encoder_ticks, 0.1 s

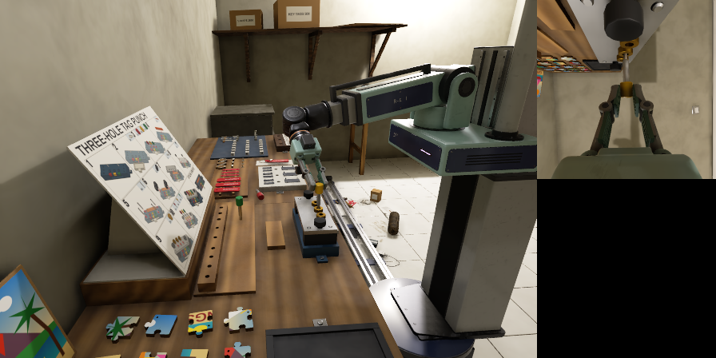R joints -10 81 19 19 60 -85 82, 500 277 141, -15 85 -51, -98 -17 0, 19. Torso joints 687. Base. Camera 647 980 443, -3 -93 -37, -100 5 -3
1937,2966,19,19,2730,1075,2977,19,687,0,0,2048

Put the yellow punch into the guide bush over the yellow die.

1937,2946,20,20,2731,1086,2959,10,687,0,0,2048
